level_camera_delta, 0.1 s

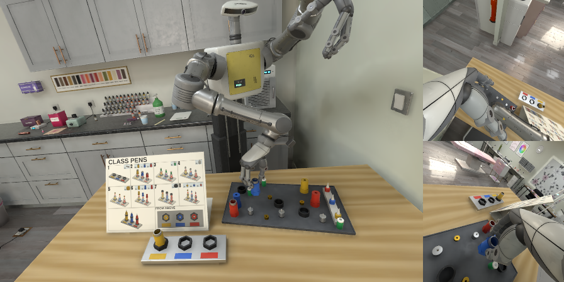R 104 479 663, 0 100 0, -93 0 -36, 21, tips 15 29 134, 25 68 135, 7 67 135, -11 46 61. L 252 7 604, -67 73 13, -52 -59 62, 104, tips 9 10 133, 25 -112 135, 6 -113 135, -11 -113 131. Base. Camera 593, -5 40 91, 99 12 0

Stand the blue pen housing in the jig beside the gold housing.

R472473473500492500485t501517495i499491497m499493497r500500500 L499500500 B500500500
